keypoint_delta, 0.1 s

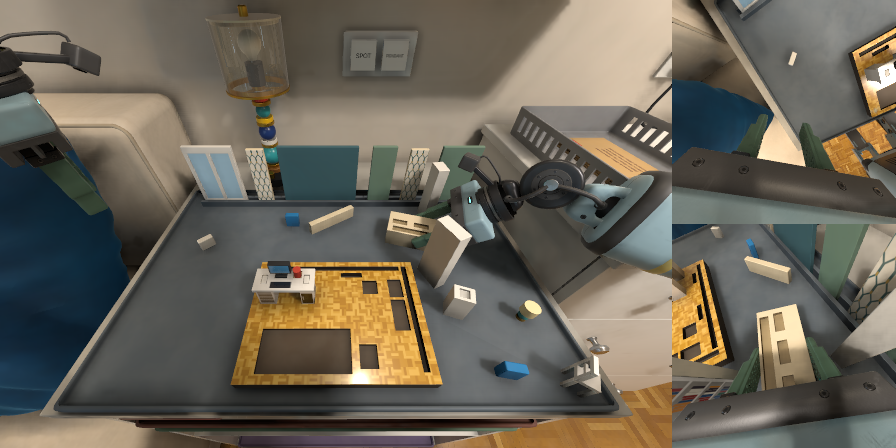R 171 356 339, -69 69 21, 28 -1 96, 58. L -323 196 250, 1 100 1, 74 0 -68, 45. Base. Head 0 45. Camera 391, 0 71 71, 100 0 0

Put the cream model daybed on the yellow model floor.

R500487500502499504498501492 L500500500 B500500500
